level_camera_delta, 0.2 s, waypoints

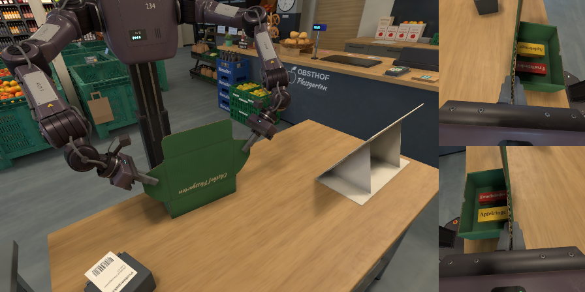R -223 451 547, 63 70 35, 47 2 -88, 2. L 70 451 710, -63 70 -35, -51 -2 86, 2. Base. Camera 1427, -2 53 85, 100 5 0

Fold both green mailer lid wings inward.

R496501512499522499498 L492500510499478499498 B500500500
